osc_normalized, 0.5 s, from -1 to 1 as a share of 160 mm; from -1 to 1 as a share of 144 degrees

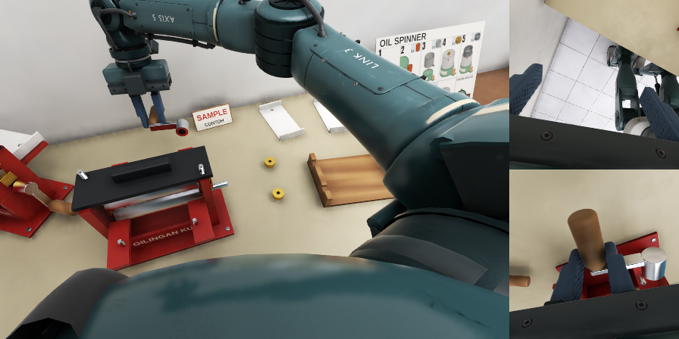R 573 -82 147, -18 8 -98, -40 -92 0, 25. L 300 386 377, 0 0 -100, 0 -100 0, 110. Base. Head -33 51. Camera 94 -42 500, 53 -34 -78, -54 -84 0

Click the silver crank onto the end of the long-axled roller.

[0.000, 0.000, 0.000, 0.000, 0.000, 0.000, 1.00, 0.000, 0.000, 0.000, 0.000, 0.000, 0.000, -1.00, -0.101, -0.058, -0.025, 0.000, 0.000]
